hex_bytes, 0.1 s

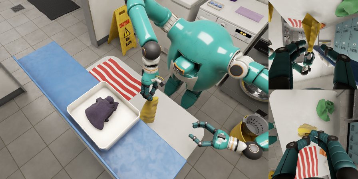R 88 680 408, 4 95 -32, -72 -19 -67, 0, tips 0 -5 145, 12 1 145, -12 3 146. L 307 779 279, -83 31 45, -48 0 -88, 40, tips 0 29 146, 12 -28 146, -12 -28 147. Base. Camera 1809, 2 83 55, 100 -2 0

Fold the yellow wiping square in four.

80783875F7CB7F9873FFF8008008008008008008008008007ED7D78727BF7D67E4AEA800800800800800800800800800800800800
